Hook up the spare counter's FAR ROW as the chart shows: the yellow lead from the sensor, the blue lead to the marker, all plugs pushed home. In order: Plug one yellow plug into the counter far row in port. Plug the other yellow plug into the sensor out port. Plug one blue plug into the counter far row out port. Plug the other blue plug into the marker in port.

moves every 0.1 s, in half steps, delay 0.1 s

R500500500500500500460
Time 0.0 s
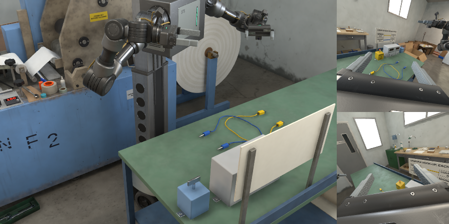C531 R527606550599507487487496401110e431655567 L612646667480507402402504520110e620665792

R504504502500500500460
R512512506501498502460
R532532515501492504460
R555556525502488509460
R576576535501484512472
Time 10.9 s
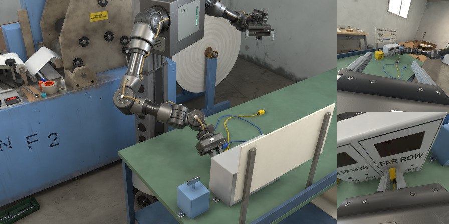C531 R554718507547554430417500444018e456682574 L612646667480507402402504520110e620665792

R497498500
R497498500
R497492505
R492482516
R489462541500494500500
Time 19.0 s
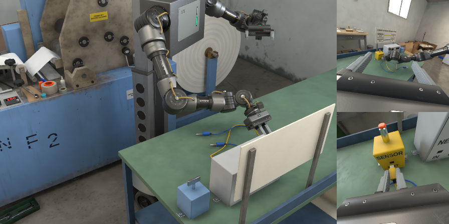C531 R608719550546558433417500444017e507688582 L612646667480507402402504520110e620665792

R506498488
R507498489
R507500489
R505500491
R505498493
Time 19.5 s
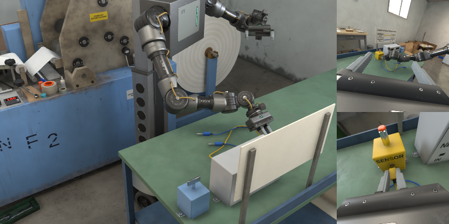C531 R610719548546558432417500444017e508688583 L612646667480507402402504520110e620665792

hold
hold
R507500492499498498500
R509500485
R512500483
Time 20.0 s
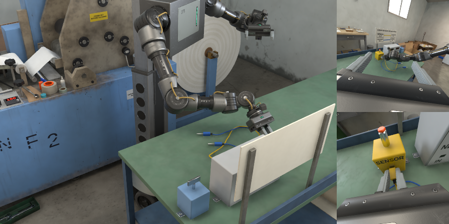C531 R610719547546558433417500444017e508688583 L612646667480507402402504520110e620665792

R512500483
R512500483
R512500486
hold
hold
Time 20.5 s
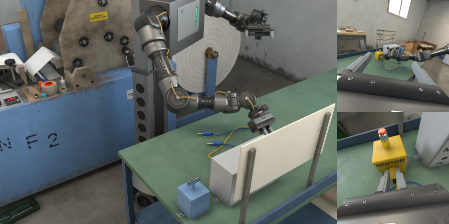C531 R611719545546559433417500444017e509688584 L611646667480507402402505520110e620665792

hold
R505500493
R500500497
R498500501
R498500504
hold
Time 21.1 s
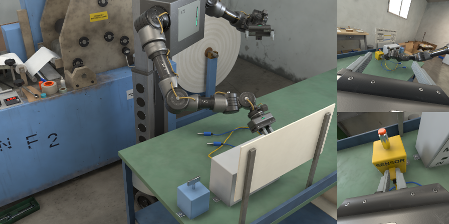C531 R611719545546558433418500443017e509688583 L612646667480507402402504520110e621665792

hold
R500500503500500500525
hold
hold
hold
hold
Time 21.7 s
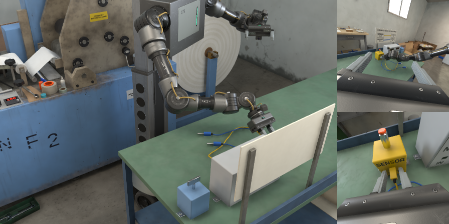C531 R611719546546557432417500444039e509688583 L612646667480507402402504520110e620665792

hold
hold
R500498500e499486486
Re497470467
Re498460456
Re501460459
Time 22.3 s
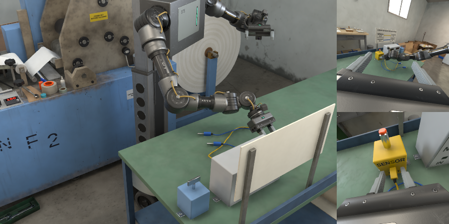C531 R611718546546557432417500444042e508685580 L612646667480507402402504520110e620665792

R500500500e504458464
Re507456467
Re509456470
R498498501e510460474
R497494505e505474483
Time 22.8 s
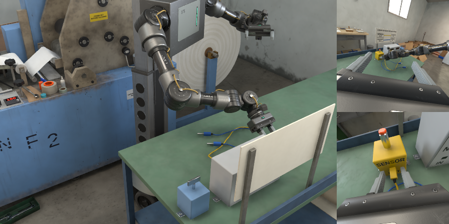C531 R611719546546557432417500444042e510674570 L612646667480507402402504520110e621665792

R490484510
R478460527501498502500
R462438540501494502500
R442428540501484502500
R427428529501474502500
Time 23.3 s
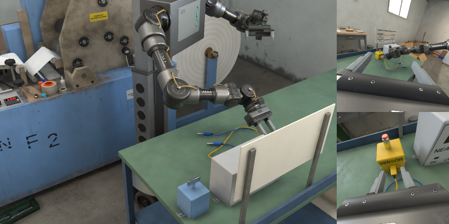C531 R607711551547558433419500442042e506671567 L612646667480507402402504520110e621665792

R420432514500466500500e397548512
R417440504500462500500e410536512
R420448499501462502500e426508497
R422454498501464502500e430478481
R442466500502474503500e445472475
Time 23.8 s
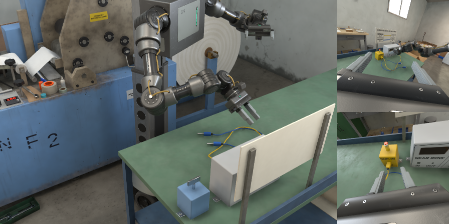C531 R587695555564558450438500421042e484679568 L612646667480507402402504520110e620665792

R463482501502484503500e463474478
R484492502501492502500e483486491
hold
R500500500
hold
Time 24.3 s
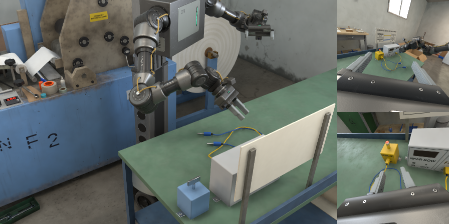C531 R579690555570559459449500414042e475675564 L612646667480507402402504520110e620665792

hold
B500500499
B501500494
B501500487
B502500478
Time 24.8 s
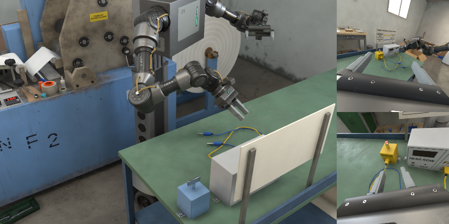C531 R577690554569559459448500414042e475675564 L612646666479507402402504521110e621665792

B502500470
R496500498 B503500463
L499500498 B504500456
L499500498 B505500448
B505500442
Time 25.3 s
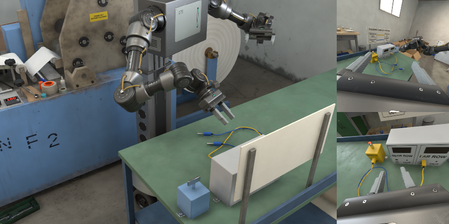C531 R559690545563559450438500421042e460674567 L607646651467507406406504533110e631665777

B506500436
R497500500 B506500430
L499498498 B507500425
B507499422
B507499418
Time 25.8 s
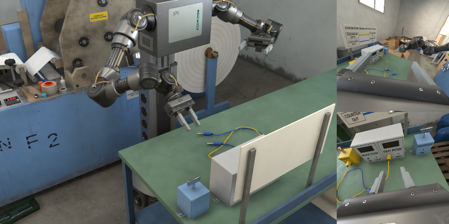C531 R520690533550559436421500439042e431674578 L593646624445507417417504555110e646665742

B507499416
L498500501 B508499414
B508499413
B508499412
R498500501 B508499411
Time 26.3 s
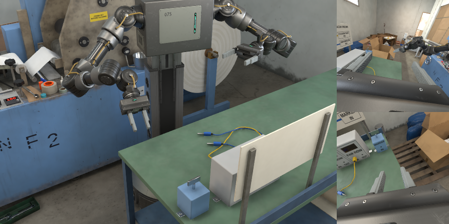C531 R470690531528559424406500465042e398674601 L566646596423507437437504578110e653665693

B508499412
B507499414
B507499418
B507499422
B507499424
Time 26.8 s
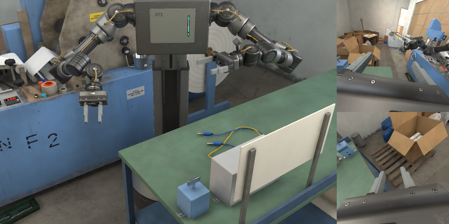C531 R421690546504559420400500496042e374674635 L532646578407507464464504593110e644665644

B506499430
B506499433
R500498500 B505499441
R502498499 B504499447
B504499453
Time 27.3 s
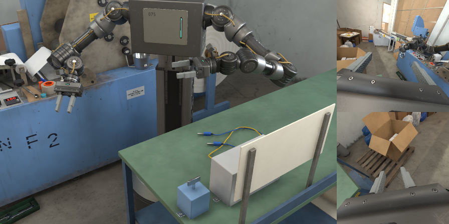C531 R387690567485559421402500519042e362674665 L504646572401507487487504599110e627665607

B504499460
R502500499 L503500500 B503500469
B502500477
B501500484
R504498499 B500500491
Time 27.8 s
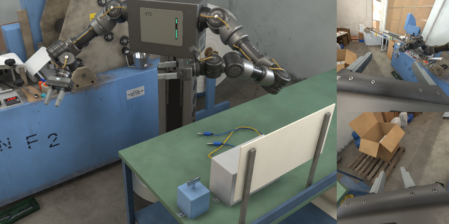C531 R373690580475559423405500531042e360674682 L489646571400507499499504600110e614665590

R502500499
hold
hold
hold
L507506499500500497460
L519516498499500496460
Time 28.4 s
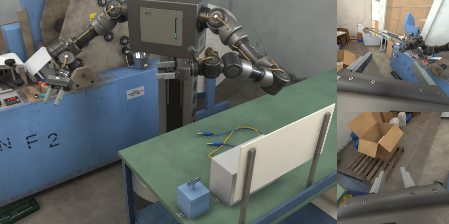C531 R372690581474559424405500532042e360675684 L488646571400507500500504600110e613665588

L545540493500500490460
L570564489502502486460
L590580485502502480460
L599590484503502478464
L602592484502502476500
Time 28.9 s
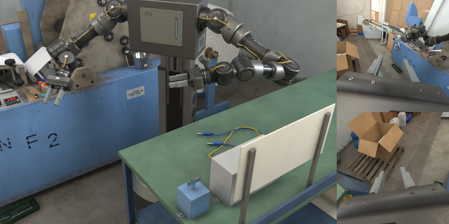C531 R372690581474559424405500532042e360675684 L504660569402519501501503600046e625659596

L600592482502502476500
L603594483502502476500
L603594483502504476500
L603594483500504477500
L602594484500502477500
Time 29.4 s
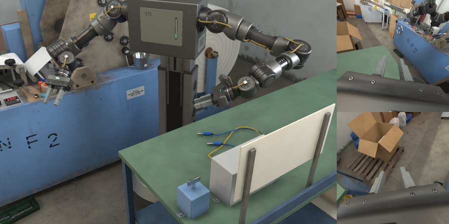C531 R372690581474559424405500532042e360675684 L530684564408538503504502600031e638643606

L595596485500502477500
L587598485500502477500
L571594487501502482500
L554586491500502484500
L535568493501502489500
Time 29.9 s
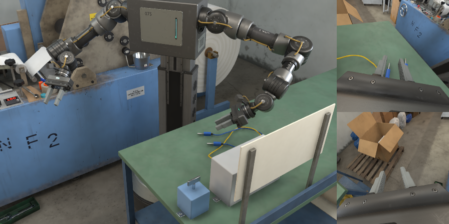C531 R372690581474559424405500532042e360675684 L552708561416554505506500600031e640640608

L522548496501500492500
L510528497
L504516499
hold
hold
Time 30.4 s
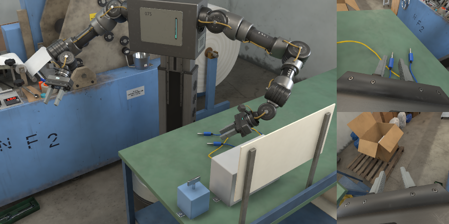C531 R372690581474559424405500532042e360675684 L556717560418557505506500600031e638645607

hold
L494516502
L488532504
L482548504
L483550501499498498500
L487538503
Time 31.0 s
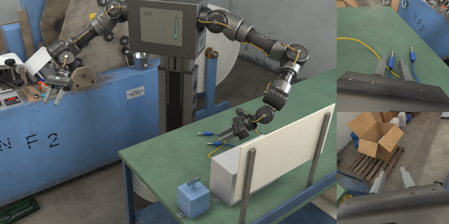C531 R372690581474559424405500532042e360675684 L554723560418557505506500600031e636650607

L493518501
L497506500
L500502500
hold
hold
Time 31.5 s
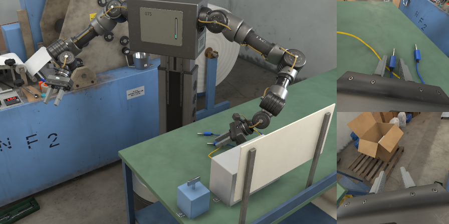C531 R372690581474559424405500532042e360675684 L552728561419558504505500600031e634654607

L500500500
hold
L500500500500500500468
hold
hold
hold
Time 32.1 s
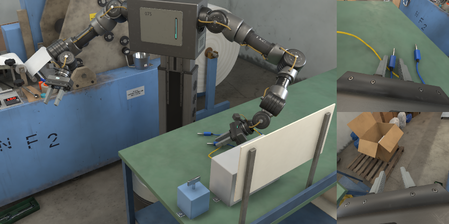C531 R372690581474559424405500532042e360675684 L552728561419558504505500600021e634654607

hold
hold
L499494498
L498484497500496500500
L492462486500488500500
L485434471500476500500
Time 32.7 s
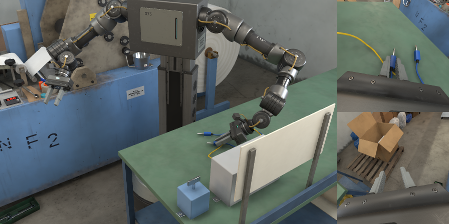C531 R372690581474559424405500532042e360675684 L552727560419558504504500600015e635653607

L477414452500462500500
L472408435498452501500
L468412423500444503500
L468418416500442503500
L469424412498440501500
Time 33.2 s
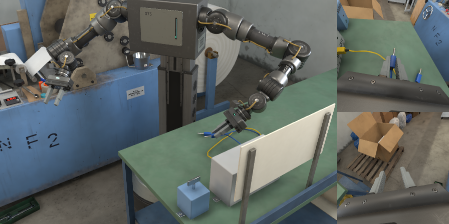C531 R372690581474559424405500532042e360675684 L546707547422558477471500596015e639645609

L471428411498440501500
L473438417500438500500
L474452424500436500500
L477470434499434498500
L478490446499432498500
